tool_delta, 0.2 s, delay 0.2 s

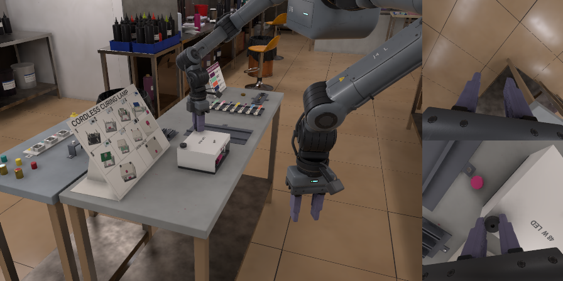R -50 591 1329, 0 100 0, 54 0 -84, 23. L 223 527 680, 0 100 0, -99 0 -12, 40. Base. Camera 693, 0 44 90, 100 0 0

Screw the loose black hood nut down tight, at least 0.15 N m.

R500500500500500502516 L500500500500500500500 B500500500
